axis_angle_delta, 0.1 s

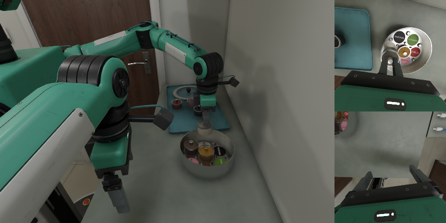R 376 -296 1077, 0 0 -100, 0 -100 0, 110. L 629 -15 982, 0 1 -100, -19 -98 -1, 14. Base. Camera 455 -540 1376, 6 84 -54, 99 -12 -8

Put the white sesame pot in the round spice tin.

right position: 0.0 0.0 0.0
left position: 0.1 0.1 -1.6; gripper: 0.0
base: 0.0 0.0 0.0
